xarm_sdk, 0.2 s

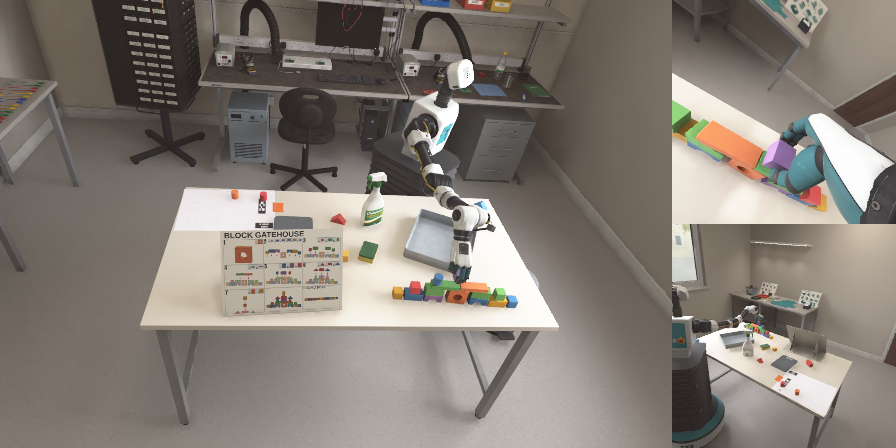R 610 -656 135, 0 0 -100, 65 -76 0, 30, tips 15 23 124, 24 68 126, 6 69 125, -10 43 56, -22 41 51. Base. Camera 953 -1857 1256, -48 61 -63, 73 67 10
arm.set_servo_cartesian([609.7, -655.8, 135.1, 180.0, 0.1, 40.5])
arm.set_gripper_position(270)
arm.move_thumb(14.6, 22.8, 124.4)
arm.move_index(23.5, 67.9, 125.7)
arm.move_middle(6.4, 68.6, 125.1)
arm.move_ring(-10.2, 42.5, 55.7)
arm.move_little(-21.7, 41.5, 51.3)
base.move(0.0, 0.0, 0.0)

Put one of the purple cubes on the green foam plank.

arm.set_servo_cartesian([609.4, -656.7, 131.6, 179.8, -0.1, 40.6])
arm.set_gripper_position(137)
arm.move_thumb(15.7, 34.8, 121.5)
arm.move_index(22.9, 61.3, 123.6)
arm.move_middle(6.1, 62.9, 123.2)
arm.move_ring(-10.6, 42.1, 56.0)
arm.move_little(-21.2, 41.5, 51.3)
base.move(0.1, 0.1, 0.0)
